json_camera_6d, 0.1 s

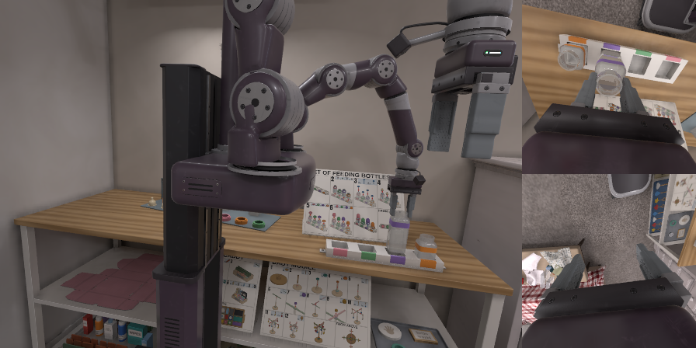R 264 -39 384, -5 98 17, 18 -16 97, 94. L 482 133 976, -4 98 17, -98 -8 19, 43. Base. Camera 455, 5 -98 -17
{"right": {"position": [0.264, -0.039, 0.384], "rotation": [-0.983, -0.083, 0.166, 0.177, -0.161, 0.971], "gripper": 0.094}, "left": {"position": [0.482, 0.133, 0.976], "rotation": [-0.204, 0.160, -0.966, -0.978, -0.077, 0.194], "gripper": 0.043}, "base": [0.000, 0.000, 0.000]}

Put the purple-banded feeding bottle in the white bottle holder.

{"right": {"position": [0.264, -0.039, 0.384], "rotation": [-0.983, -0.082, 0.166, 0.177, -0.161, 0.971], "gripper": 0.094}, "left": {"position": [0.482, 0.135, 0.978], "rotation": [-0.204, 0.160, -0.966, -0.978, -0.078, 0.194], "gripper": 0.033}, "base": [0.000, 0.000, 0.000]}
